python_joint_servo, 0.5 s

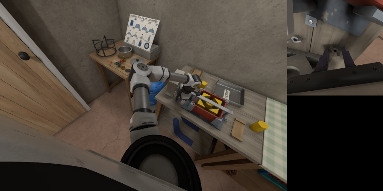R joints -30 95 109 95 94 79 11, 763 -93 806, 5 19 -98, -97 -23 -9, 36. Torso joints 648. Base. Camera 242 24 1432, 59 20 -79, 32 -95 0
arm.servo_j([-0.528, 1.650, 1.910, 1.653, 1.645, 1.375, 0.198])
arm.gripper.move(0.036)
torso.move(0.648)
base.move(0.000, 0.000, 0.000)

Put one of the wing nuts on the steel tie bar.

arm.servo_j([-0.525, 1.634, 1.926, 1.643, 1.661, 1.361, 0.198])
arm.gripper.move(0.000)
